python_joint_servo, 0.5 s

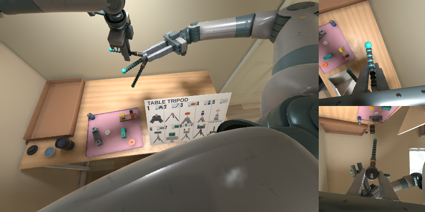R joints 86 57 -109 93 2 59 78, 572 -172 1223, -11 99 -12, -98 -9 19, 40. L joints 105 6 -103 92 91 -73 145, 627 -91 1208, 23 -6 -97, 83 -51 23, 18. Torso joints 904. Base. Camera 118 -30 1611, 44 -19 -87, -40 -92 0
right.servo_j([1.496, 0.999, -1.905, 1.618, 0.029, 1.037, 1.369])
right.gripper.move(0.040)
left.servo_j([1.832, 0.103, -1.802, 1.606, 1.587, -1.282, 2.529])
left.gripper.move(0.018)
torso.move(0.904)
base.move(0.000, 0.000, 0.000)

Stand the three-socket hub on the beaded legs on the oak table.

right.servo_j([1.493, 0.999, -1.903, 1.616, 0.032, 1.039, 1.367])
right.gripper.move(0.031)
left.servo_j([1.774, -0.127, -1.785, 1.026, 1.939, -1.725, 2.161])
